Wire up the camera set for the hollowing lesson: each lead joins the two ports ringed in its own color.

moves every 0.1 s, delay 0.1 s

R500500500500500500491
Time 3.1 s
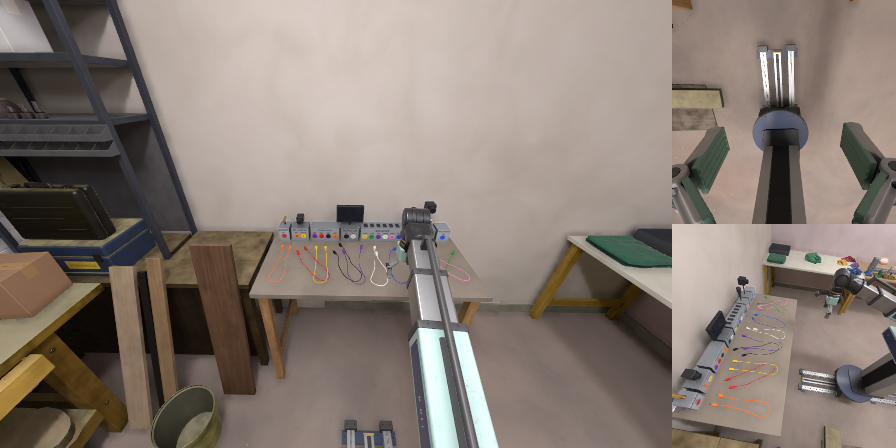C531 R560645401500600500600500500096e557596377

R504504501501500500500
R510509504503499500473
R520519508506498500500
R529529512509496500476
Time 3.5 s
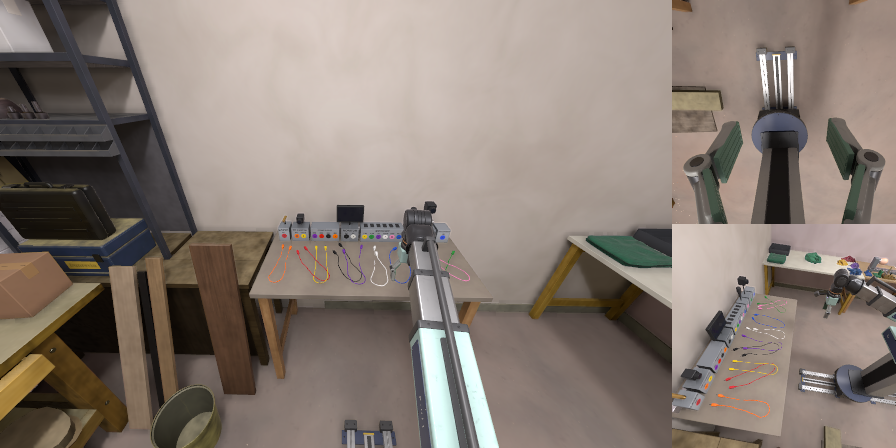C531 R562647402500600502600500501068e559597377

R537537514510496500500
R541540515511495500484
R542541516511495500500
R542541516511495500492
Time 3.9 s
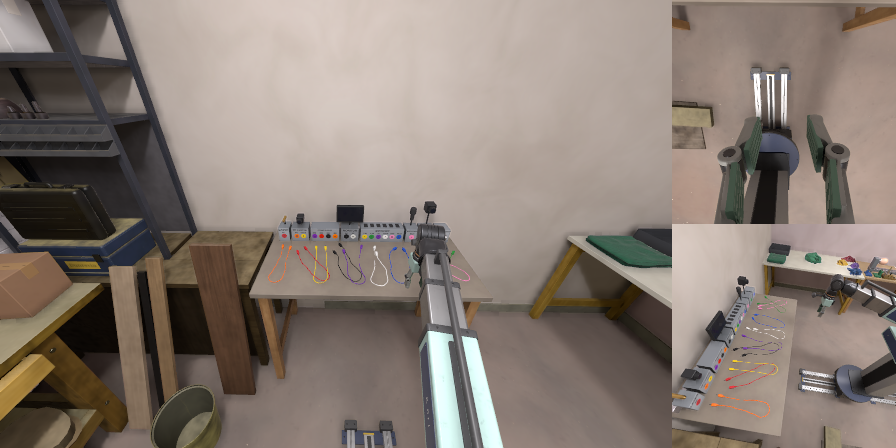C531 R574660407499599514600500506041e568607375

R542541516510495500500
R542540516509495501497
R542540516508495501500
R541540515507496501500
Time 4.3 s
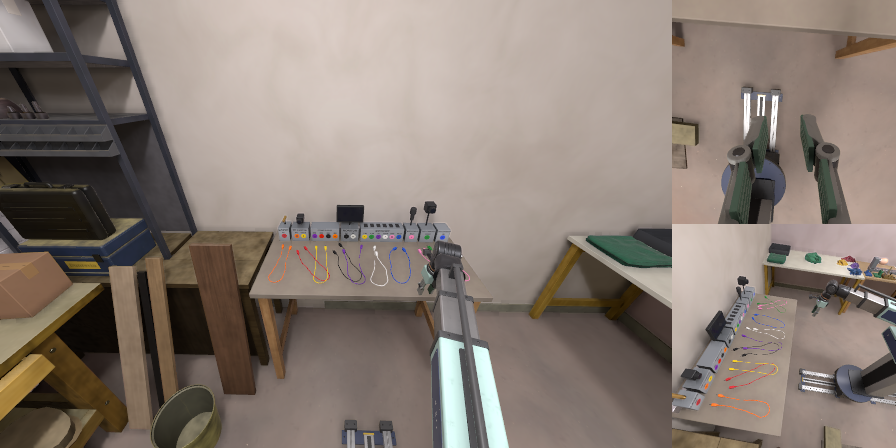C531 R589674413496597525599501512030e582620375

R536535513506496500500
R528527510505497500500
R518516507
hold
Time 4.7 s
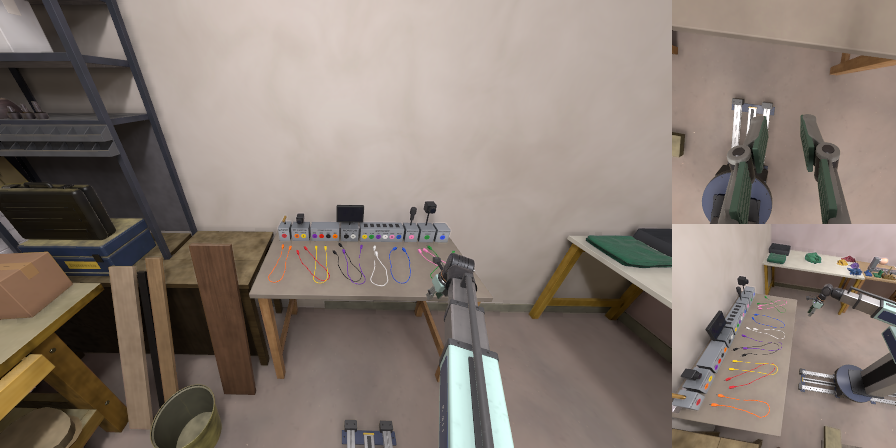C531 R600686418494595531599501517030e594632376

R503502501
hold
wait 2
B503500500
B510500500
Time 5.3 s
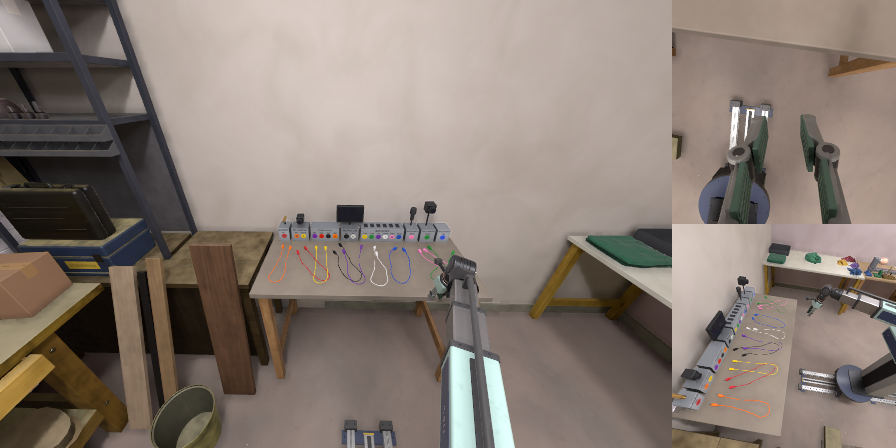C531 R602687418494595532599500517030e596633377

B520500500
B530500500
B540500500
B549500500
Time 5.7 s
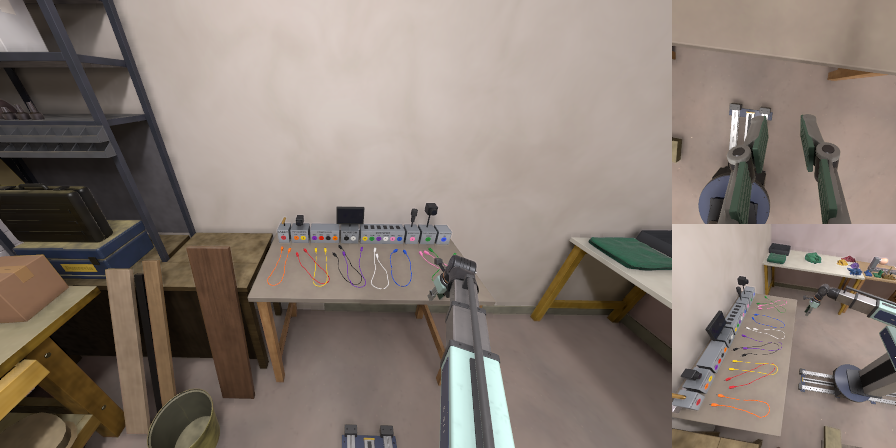C531 R602687418494595532599500517030e596633377

B556500500
B562500500
B567500500
B570500500
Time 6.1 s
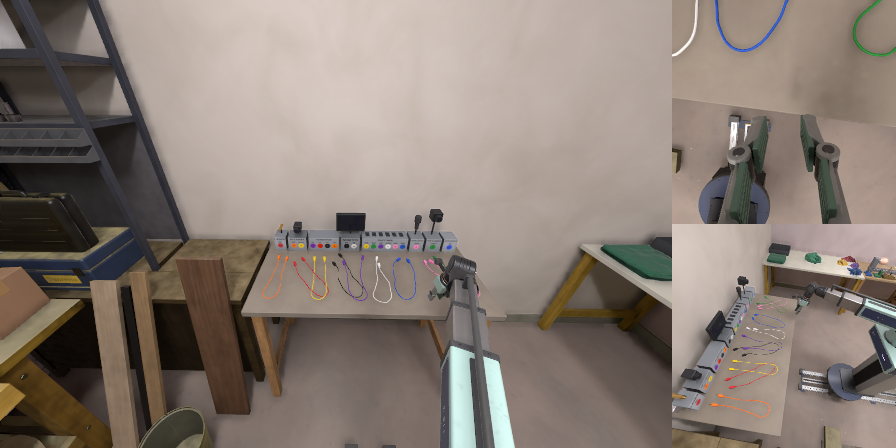C531 R602687418494595532599500517030e596633377

B572500500
B572500500
B570500500
B567500500
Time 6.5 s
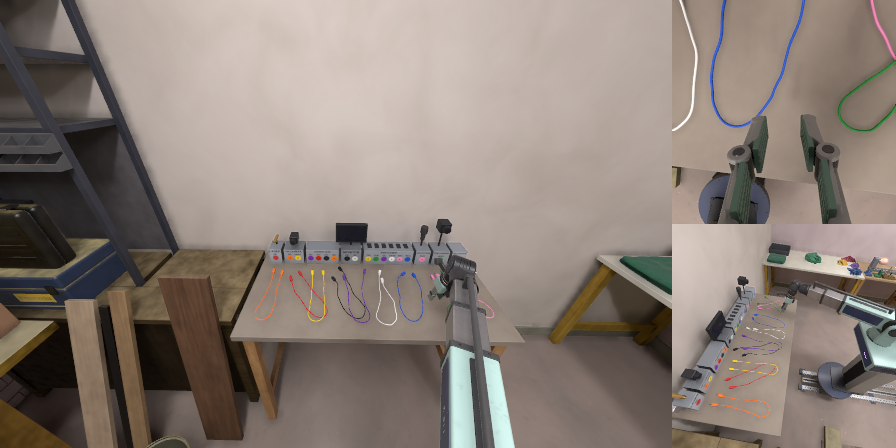C531 R602687418494595532599500517030e596633380

B564500500
B558500500
B551500500
B543500500
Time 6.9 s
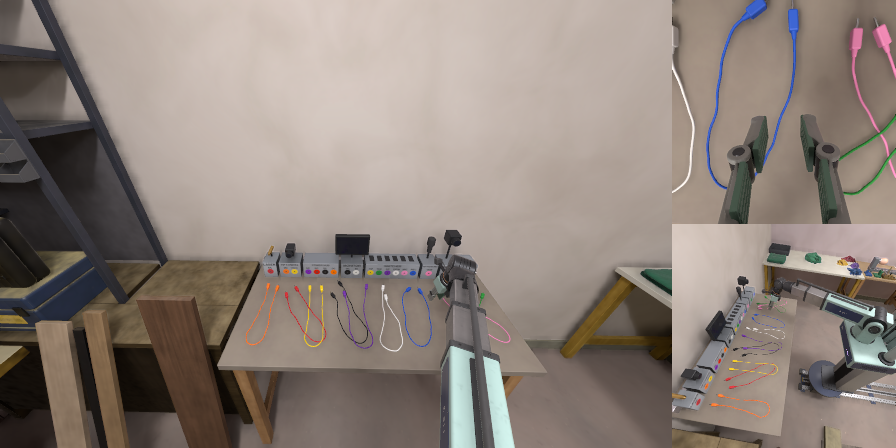C531 R602687418494595532599500517030e596633376

B534500500
B524500500
B514500500
hold
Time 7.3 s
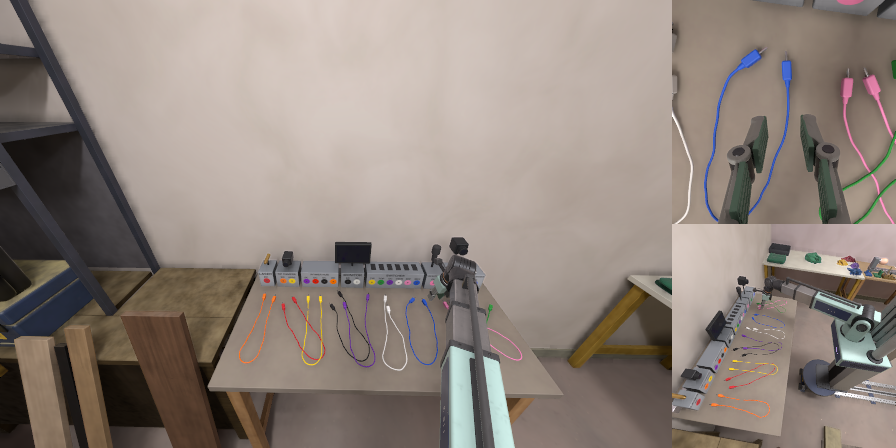C531 R602687418494595532599500517030e596633376

hold
hold
hold
hold
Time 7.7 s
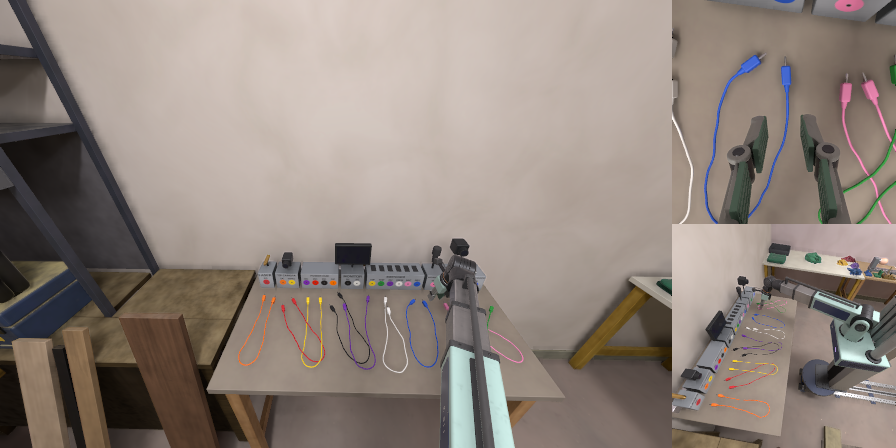C531 R602687418494595532599500517030e596633377

R500504504
R499510510500499500500
R499518519
R499523524500498500500
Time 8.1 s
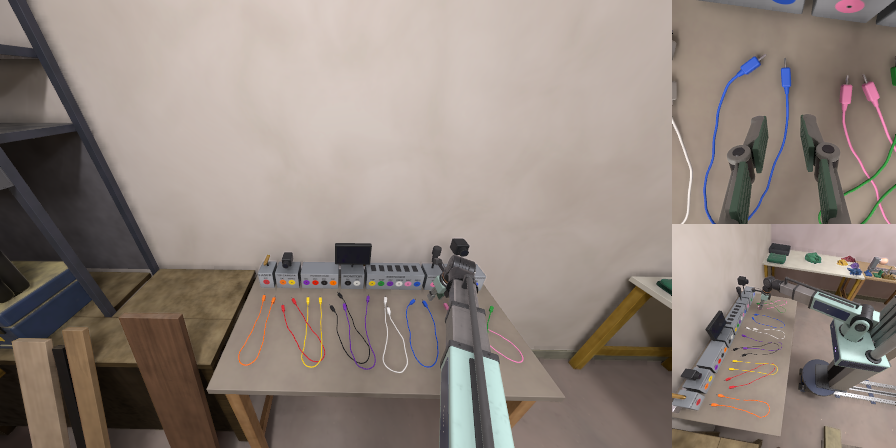C531 R602689420494595532598500517030e596636380

R499522523500498500500
R499517518
R499510510
hold
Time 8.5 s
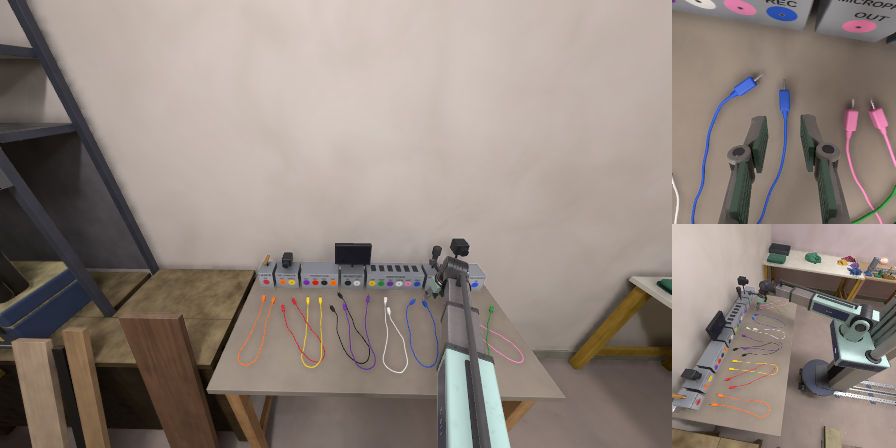C531 R601696428494595532598500519030e596641386

hold
R500500500
hold
R500501500
R499508502
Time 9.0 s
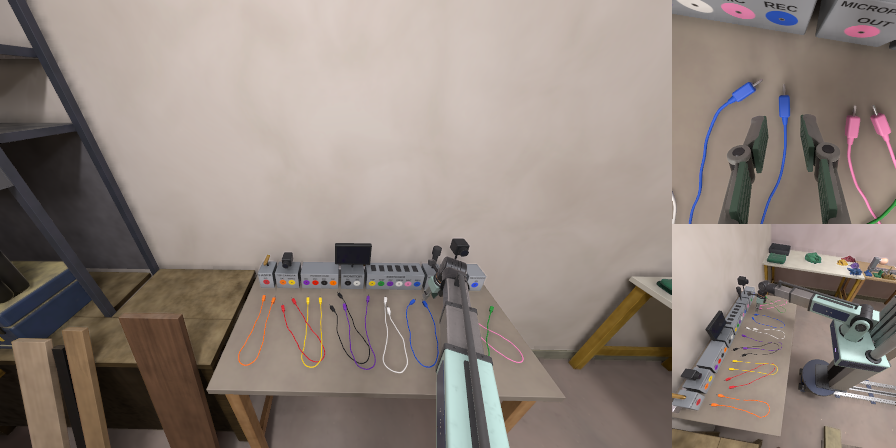C531 R601697428494595532598500519030e596642387

R499517505
R499528506
R499534506500501500500
R499531504
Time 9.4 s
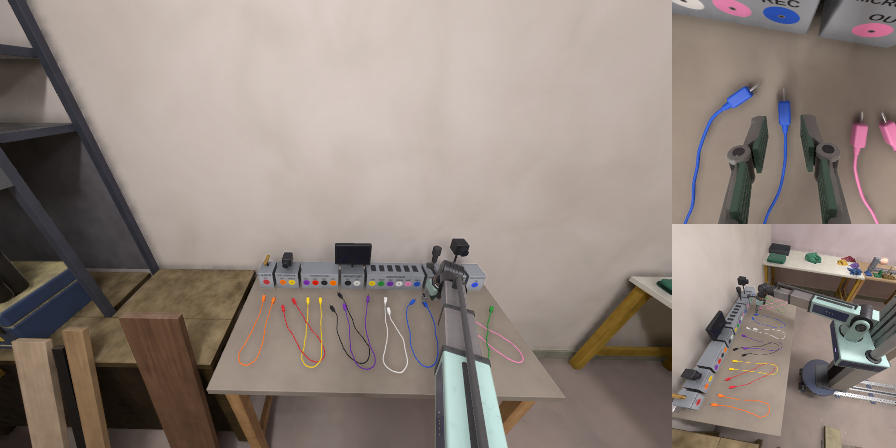C531 R601703430494595532598500519030e596646388

R500524502
R500514500
hold
hold
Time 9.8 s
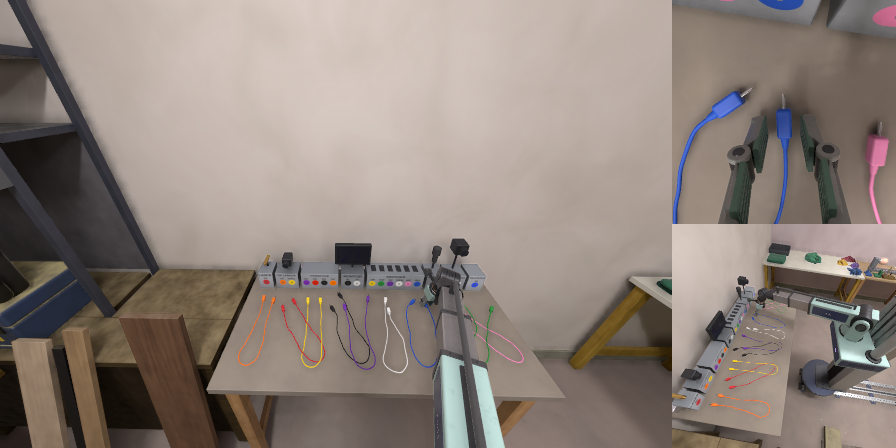C531 R601711430494595532598500518030e596654389

R500500500500500500470
hold
hold
hold
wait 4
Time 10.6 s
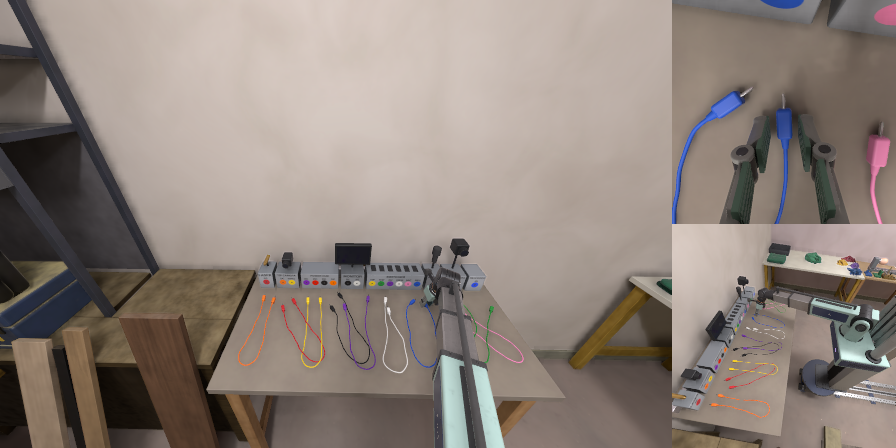C531 R601711430494595532598500518017e596654389

hold
hold
R500491500
R503482500
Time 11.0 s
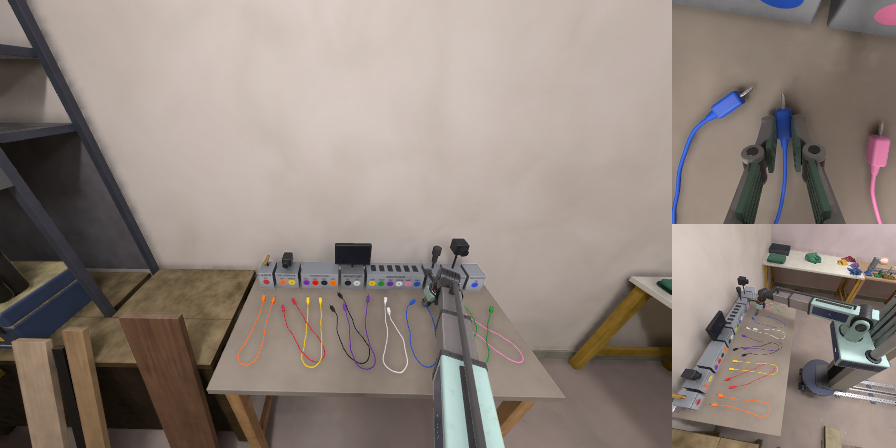C531 R601711430494595532598500518013e596654389

R517476502500501500500
R533477504500503500500
R549485507500504500500
R557493507500505500500
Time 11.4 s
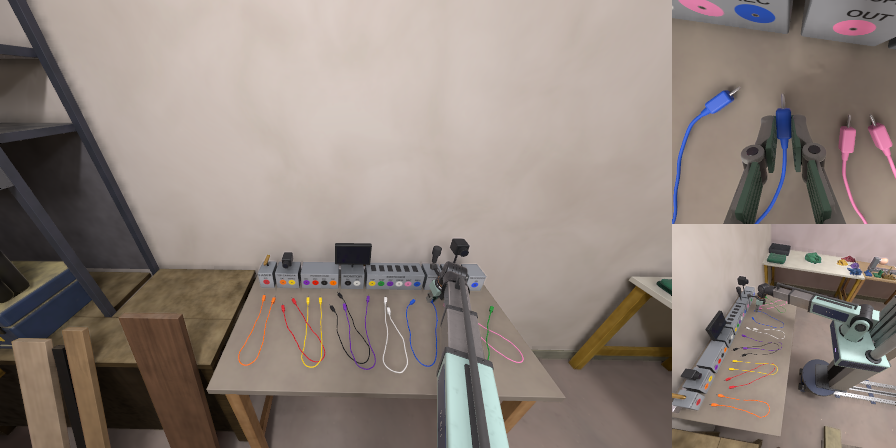C531 R607704431494595532599500516013e600648390

R561499508500505500500
R562500508500505500500
R562500508500505499500
R562500508500505499500
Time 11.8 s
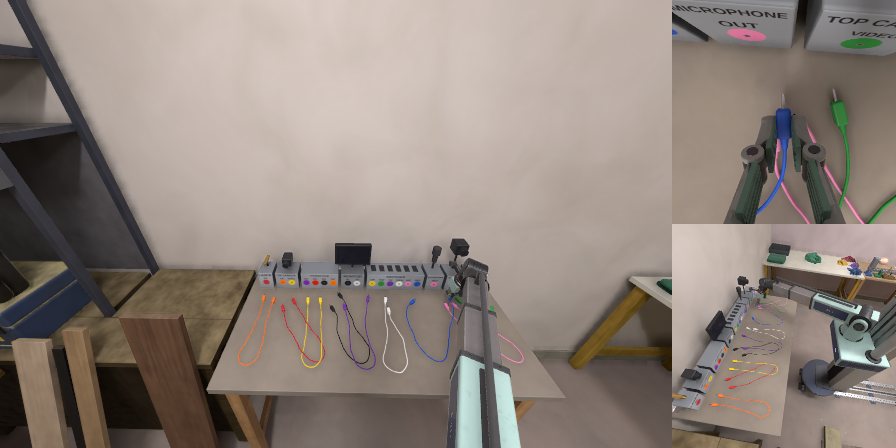C531 R628703434496595532599501511013e617647393

R562500507500505499500
R562501507500505500500
R561501508500505500500
R557501510500505500500
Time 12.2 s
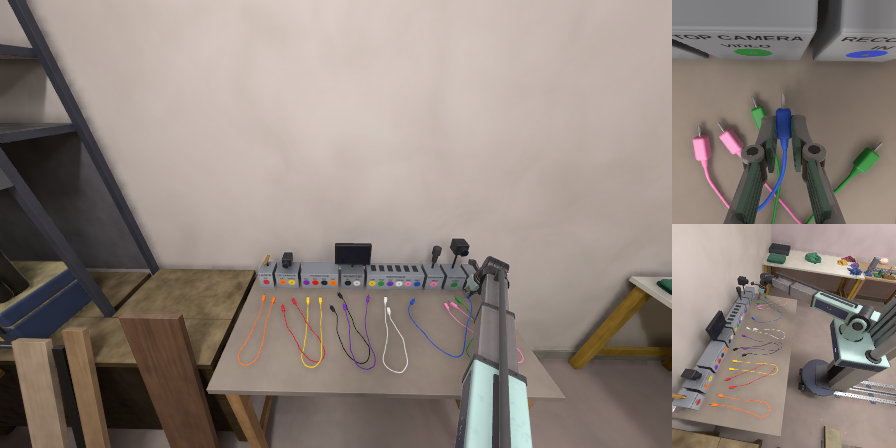C531 R650703437498595532600500505013e636647397

R543500514500504499500
R526500516
R511500513
R504500507
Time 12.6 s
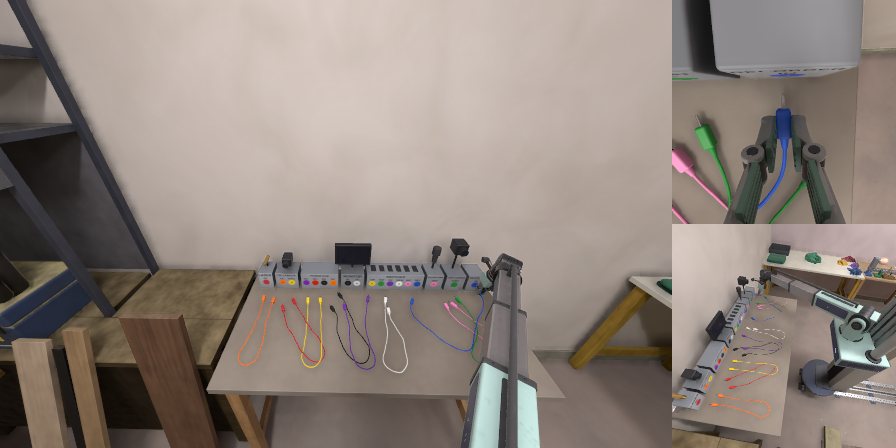C531 R664703442500595532600500501013e650647403

hold
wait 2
R500500503
R500500506
R500500509
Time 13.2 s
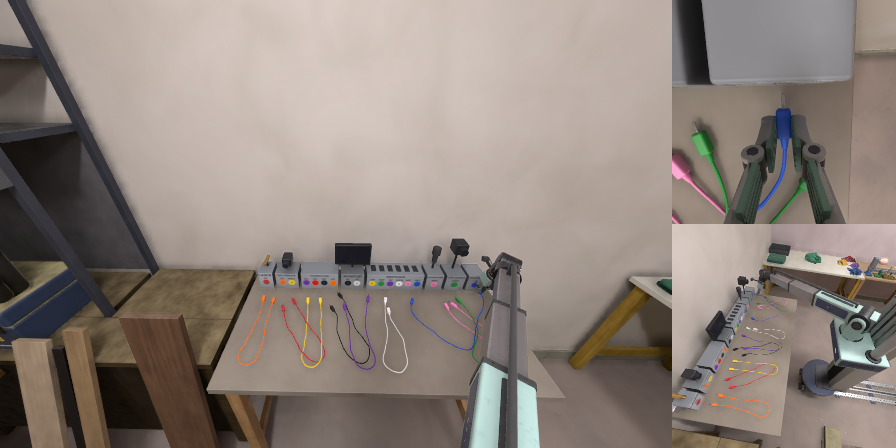C531 R665703444500595532600500501013e651647405

R500500510
R500500511501500500500
R500500512
R500500514502500500500
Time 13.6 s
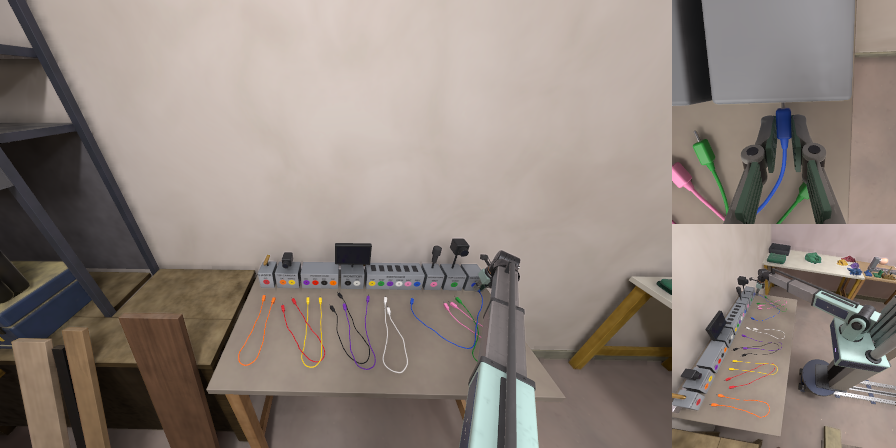C531 R665703447500595532600500501013e651647408

R500500515
R500500514
hold
R500500509502500500500
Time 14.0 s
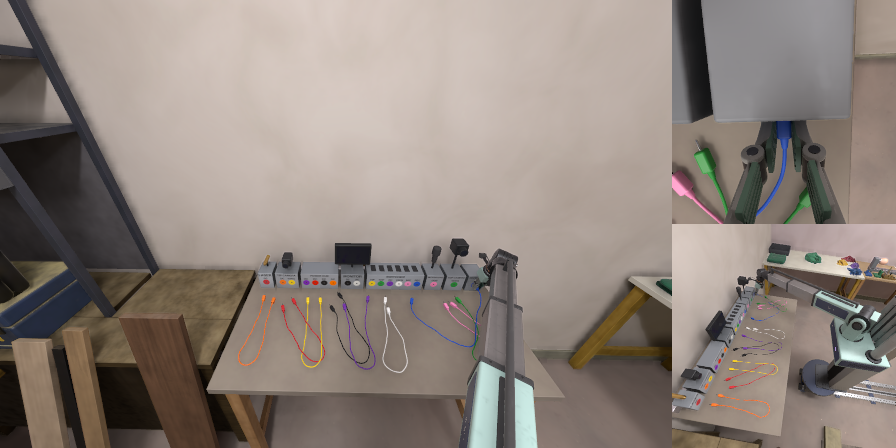C531 R665703450500595532600500500013e651648411

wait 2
R500500504
R500500499501500500500
R500500498
hold
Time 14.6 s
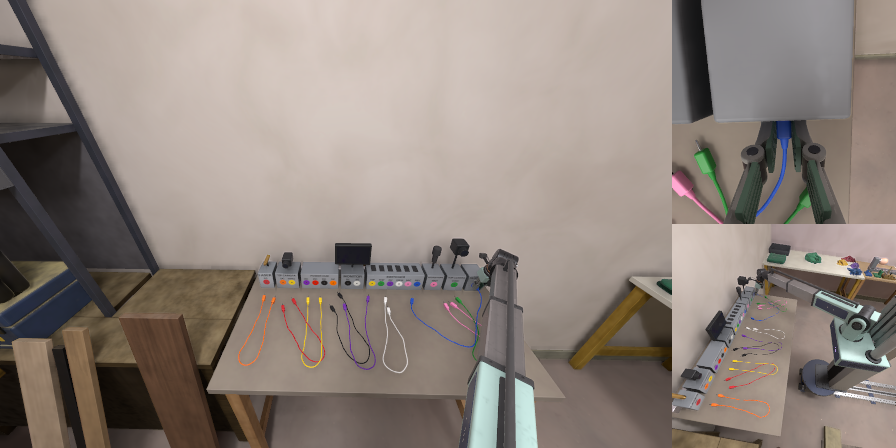C531 R665703449500595533600500500013e651648410

hold
R499500500500500500517
hold
hold
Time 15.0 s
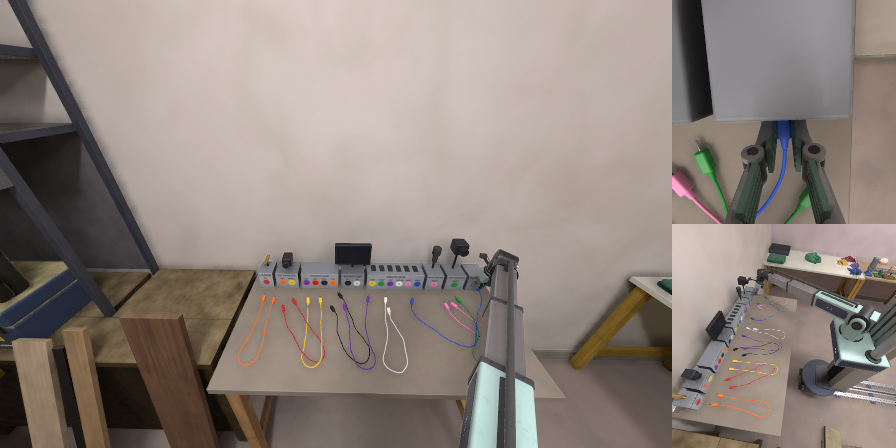C531 R665703449500594533600500500015e651648409

hold
hold
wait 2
R500490499
R498481496
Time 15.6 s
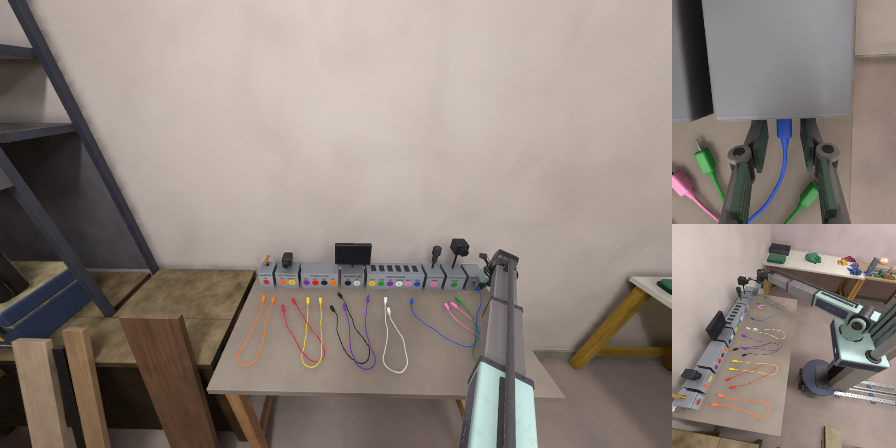C531 R665702449500594533600500500030e651647409

R485475492500502500500
R468477489500504500500
R451485488500506500500
R442494488500507500500
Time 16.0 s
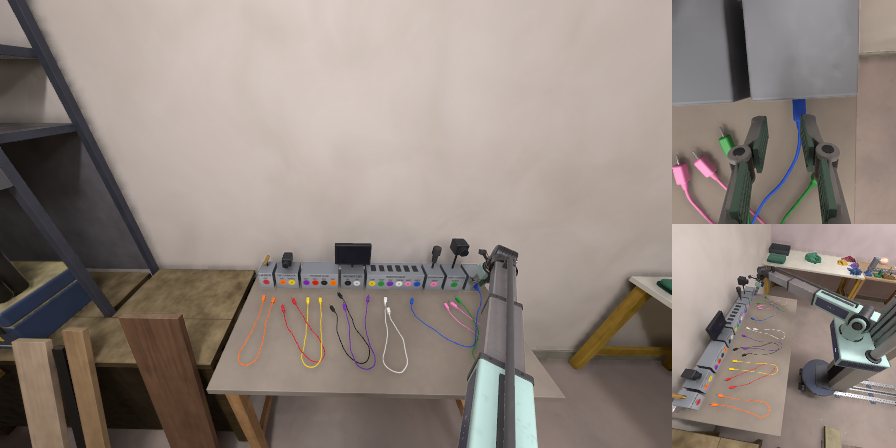C531 R656694446501594533600500496030e642640406

R438500489500508500500
R436502490500508500500
R436502489500508500500
R437503489500508501500
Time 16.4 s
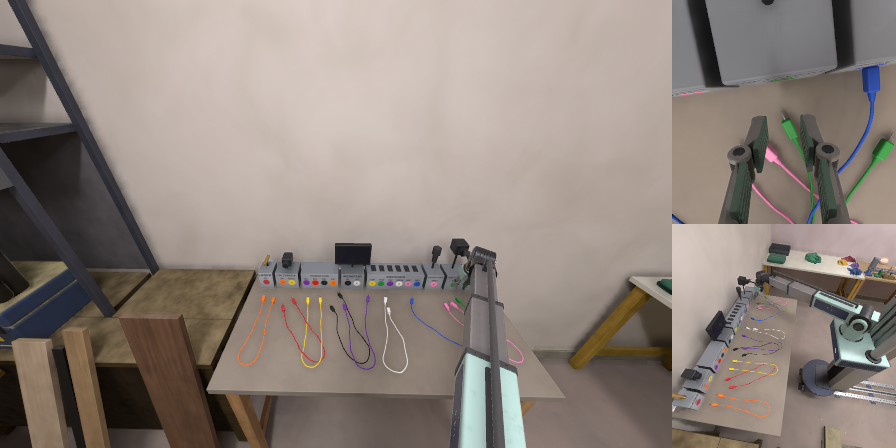C531 R637695442504594533599500488030e626640402

R437503489500508501500
R436503489500508501500
R436502489500508500500
R436502489500508500500
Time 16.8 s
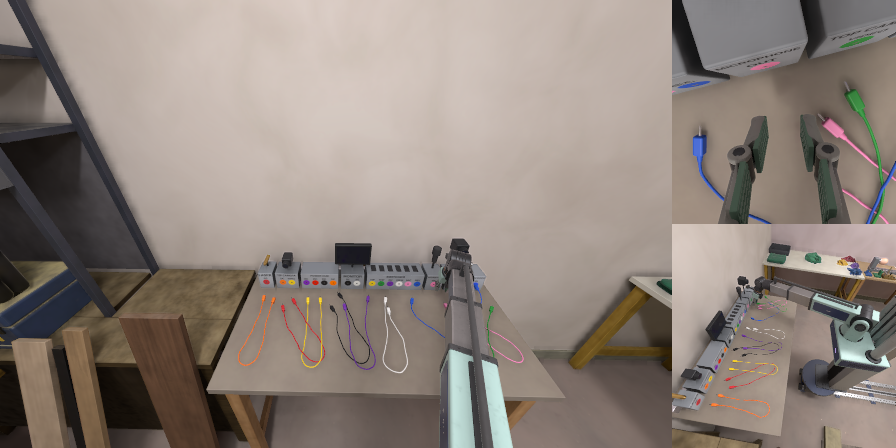C531 R614696437507594532598500478030e604641396

R437502490500507500500
R439502490500507500500
R450502491500506500500
R463501493499505500500
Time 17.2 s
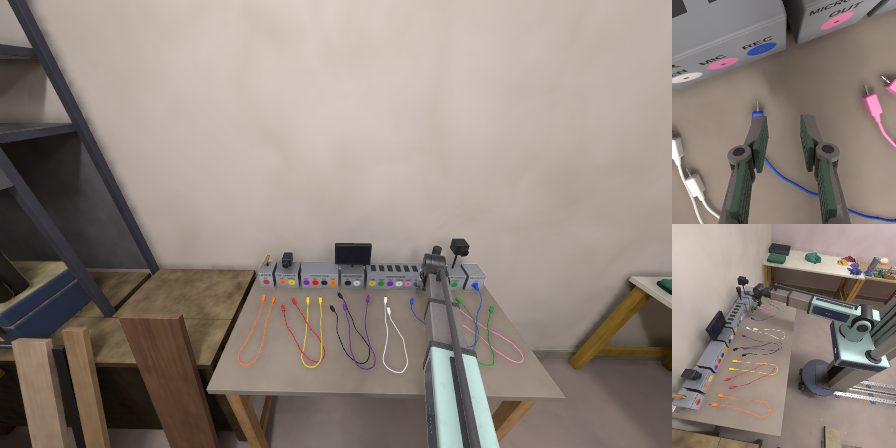C531 R593696433510594531595500469030e583641392

R479501496
hold
R498500500500500501500
hold
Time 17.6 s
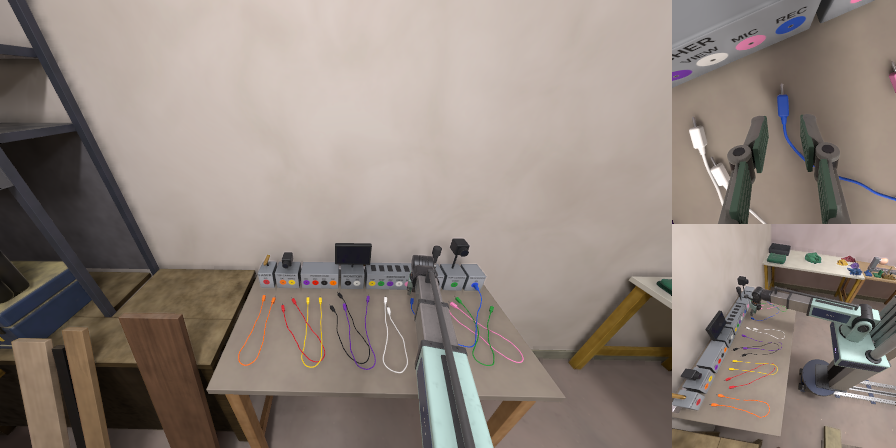C531 R585697432512595530594499466030e574642390

hold
R501508503500499500500
R501517505500498500500
R502529507
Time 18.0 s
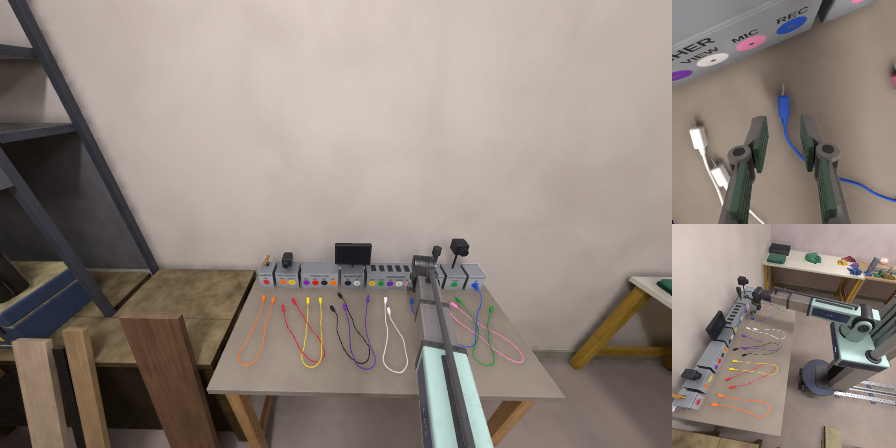C531 R585698432511595530594500467030e574642390

R501534506500498500500
R501532504
R500525502
R500514501
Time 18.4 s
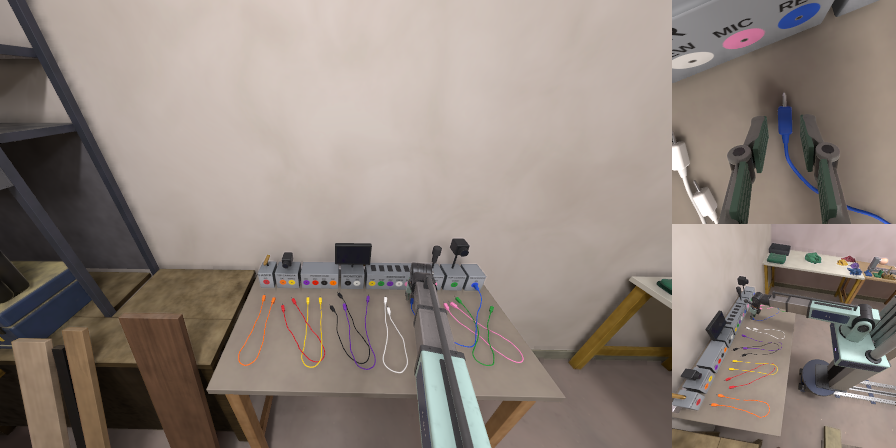C531 R586709434510595531595500469030e575651392

hold
hold
R500500500500500500470
hold
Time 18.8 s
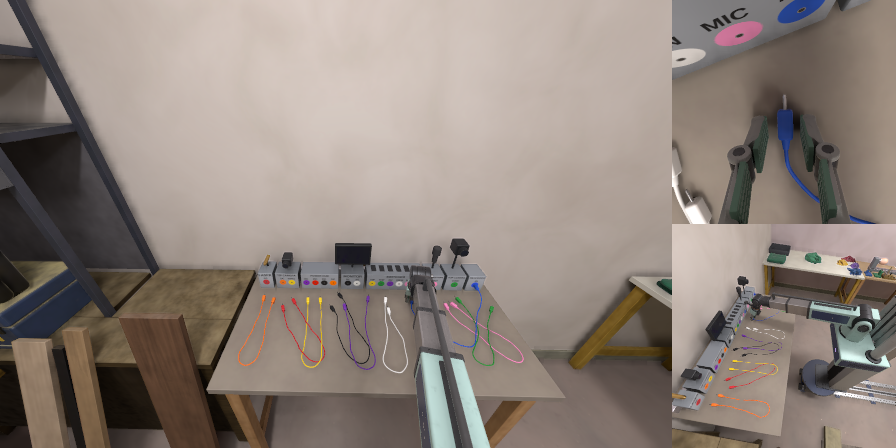C531 R586711434510595531595500469030e575654393

hold
hold
hold
hold
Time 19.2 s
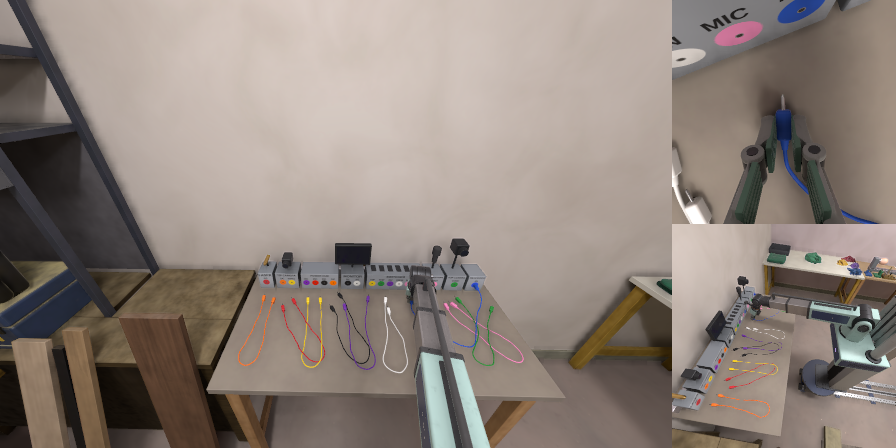C531 R586711434510595531595500469013e575654393

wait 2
R501490500
R502480501500498500500
R509475504500492500500
R517479508500485500500
R524487513500480500500
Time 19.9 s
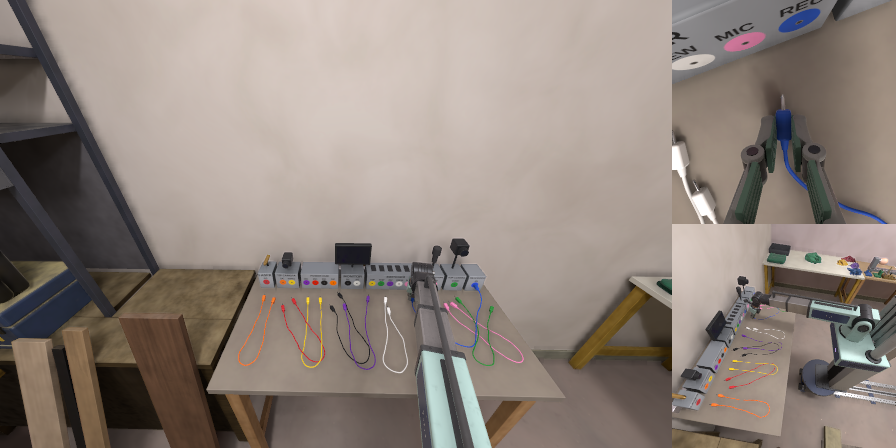C531 R587706435509595531596500471013e576650393

R525495515500479500500
R520499519500483500500
R513500520500488500500
R507500516
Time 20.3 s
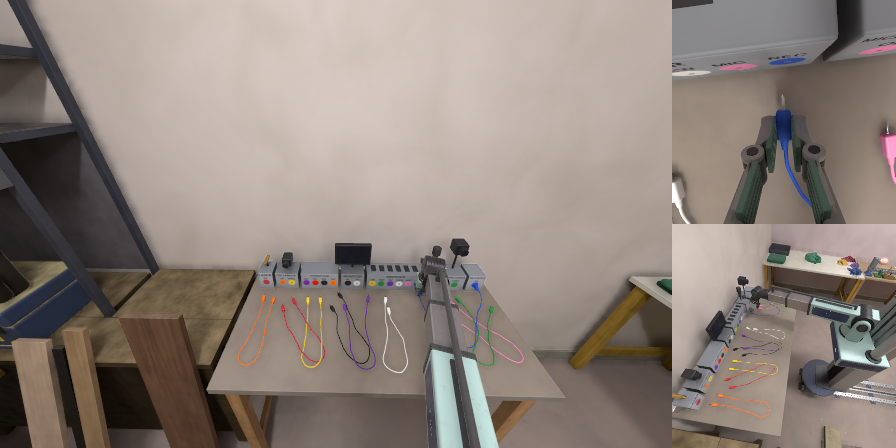C531 R594703440502595532600500494013e587647398

R503500508500497500500
hold
hold
hold
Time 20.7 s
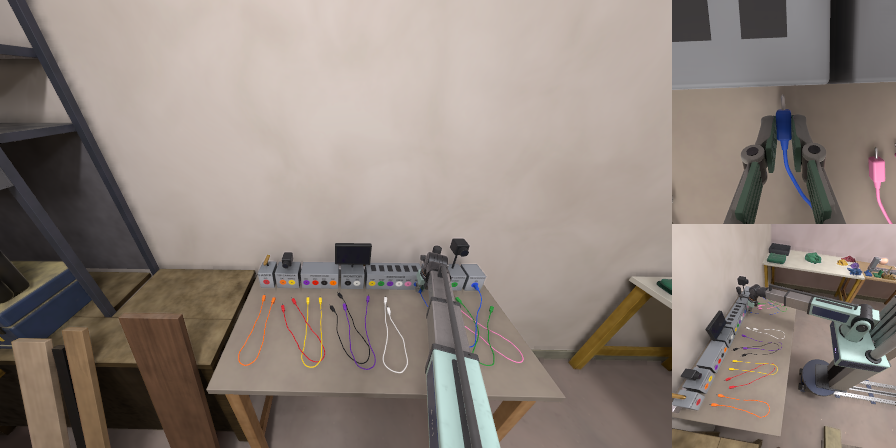C531 R596703444500595532600500500013e590647402

R500500502
R500500505
R500500508
R500500510
R500500511
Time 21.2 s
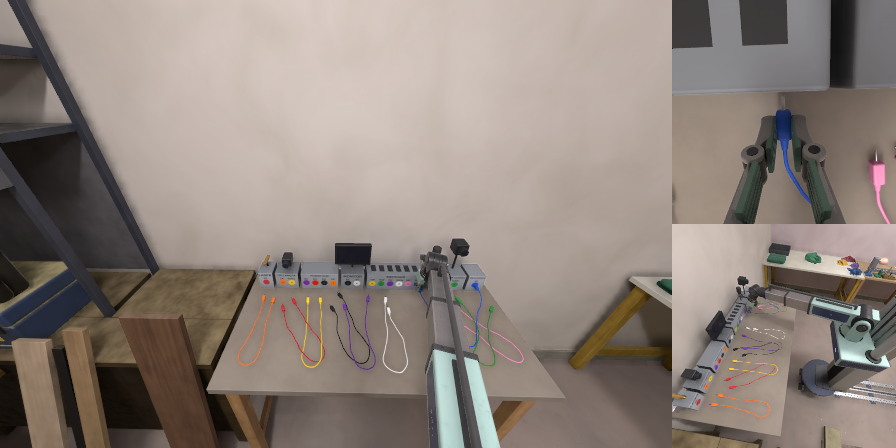C531 R596703445500595532600500500013e590647403

R500500512501500500500
R500500514
R500500516502500500500
R500500514
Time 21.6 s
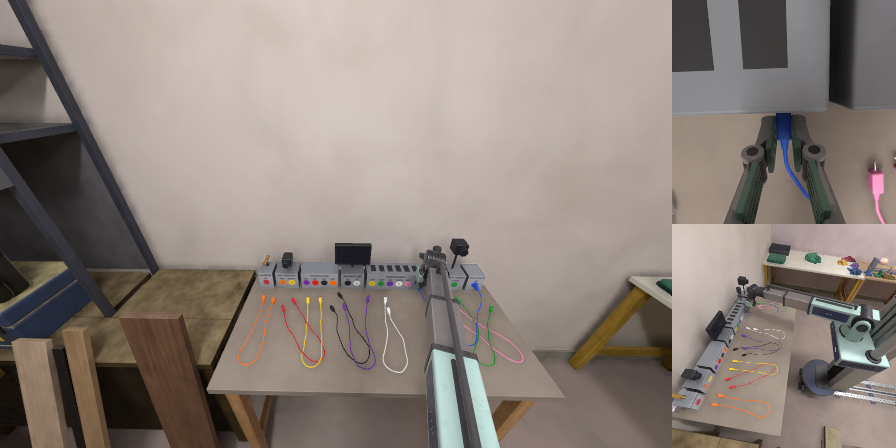C531 R596703448500595532600500500013e590647406

hold
hold
R500500509503500500500
hold
R500500508
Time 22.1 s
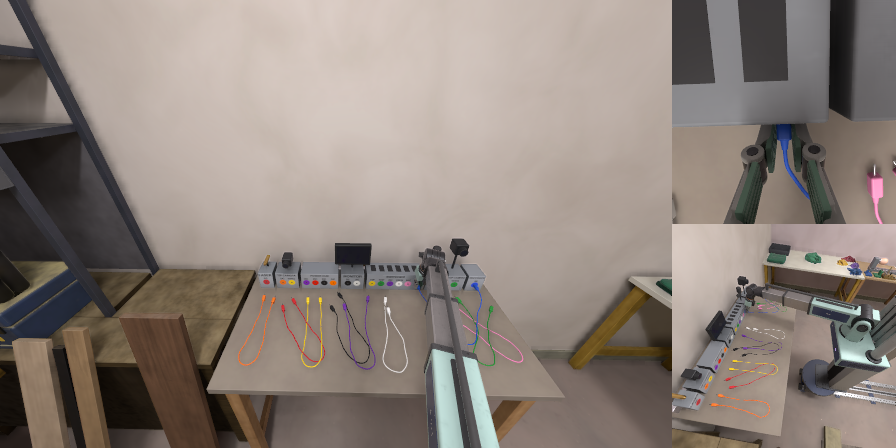C531 R596703450500595531600500500013e590647409

R500500504502500500500
R500500499
R499500498501500500500
hold
hold
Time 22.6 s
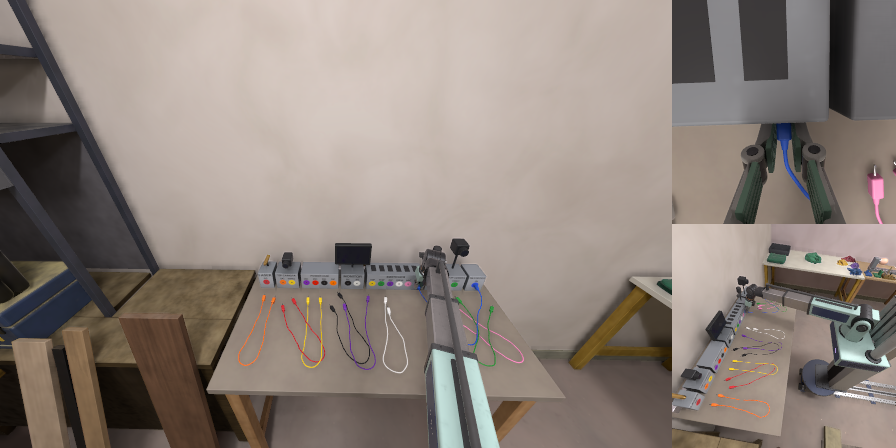C531 R596703449500595532600500500013e590647407

hold
R499500499500500500517
R499500500
hold
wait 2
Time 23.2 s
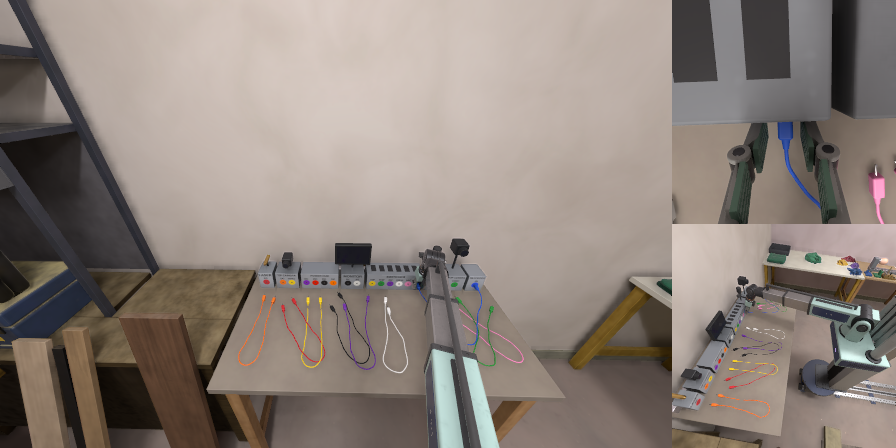C531 R596703449500595532600500500030e589647407

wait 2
R501491498
R498483496
R488476490500502500500
R474477485500504500500
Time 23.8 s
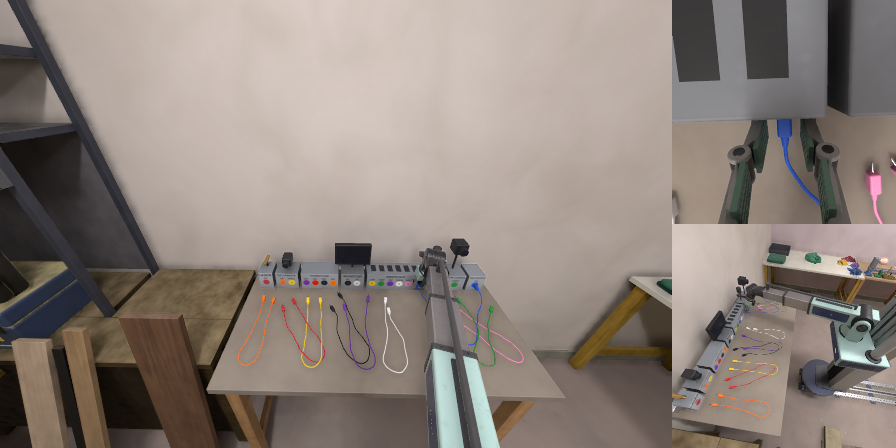C531 R596700449500595532600500500030e589645406

R459485482500507500500
R448494481500508500500
R443503481500509500500
R442505481500509500500
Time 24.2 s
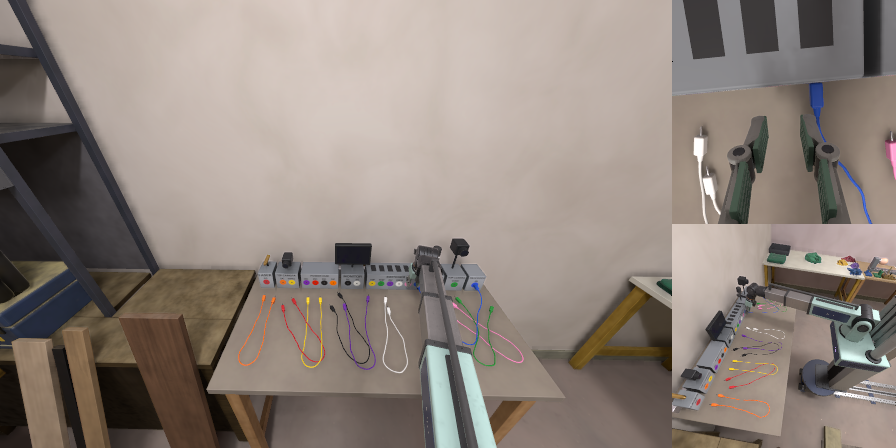C531 R584695443502595532600500493030e578640400

R443505481500510500500
R445504481500509500500
R455503485500507500500
R466502489500505501500
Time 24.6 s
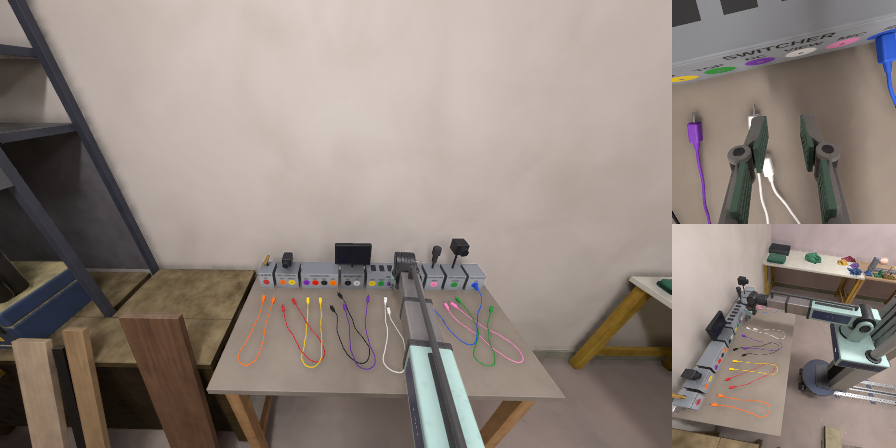C531 R564696436506595532598499482030e559641393

R482501494500503501500
R492501497
hold
hold
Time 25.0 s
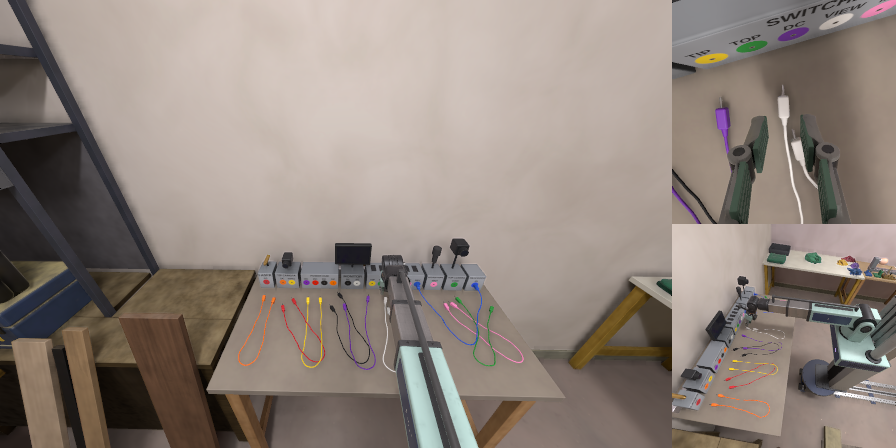C531 R556697433507595532597500477030e551642390

hold
R500508503500499500500
R501517505
R501528506500498500500
R501534505
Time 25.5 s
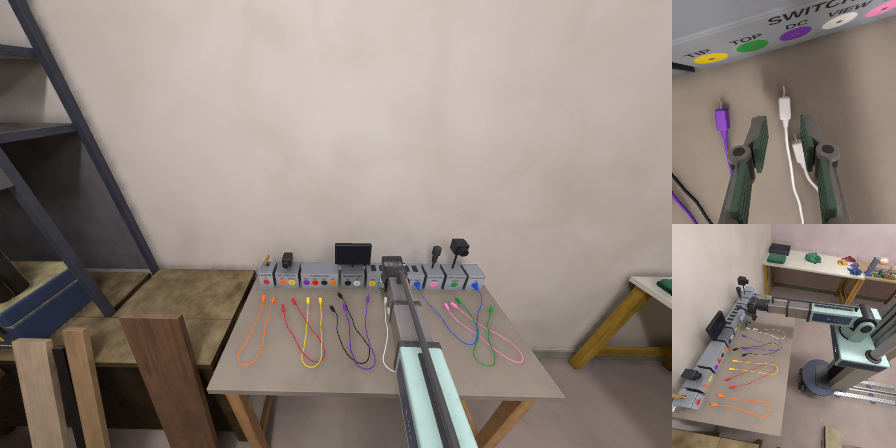C531 R556699434507595532597500478030e551644391

R501531503
R500525502
R500514501
hold
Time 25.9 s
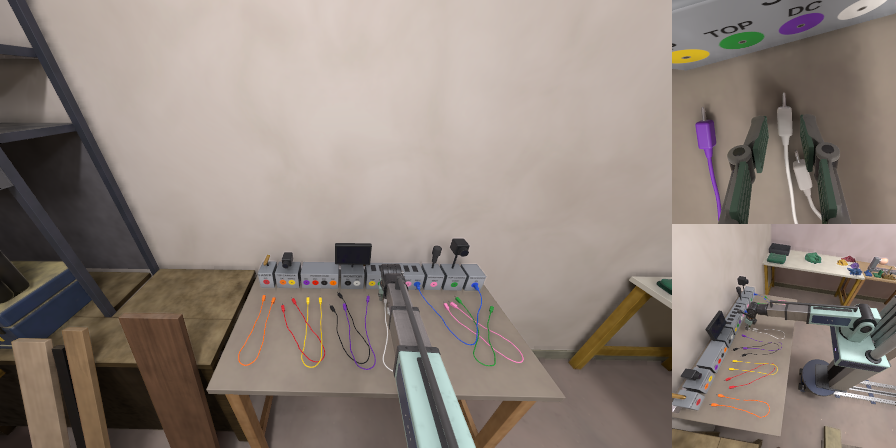C531 R556710435507595532598500479030e551654392

hold
R500499500500499500470
hold
R500500500500500500500
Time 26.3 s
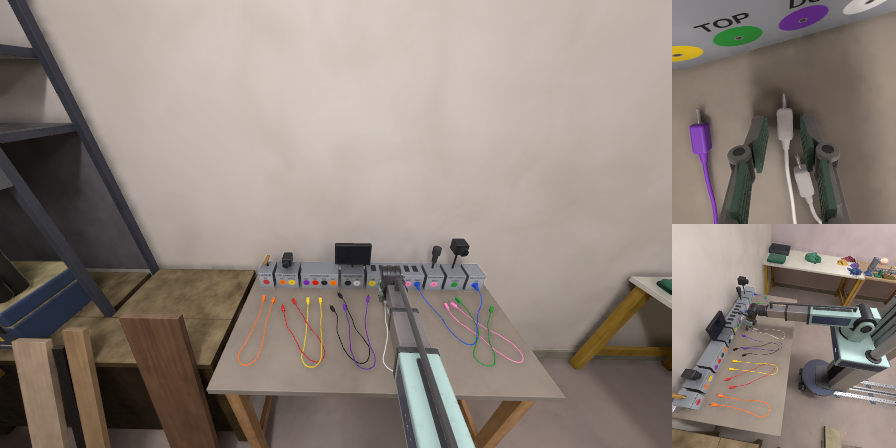C531 R556711435507595532598500479029e551654392

hold
hold
hold
R500491500
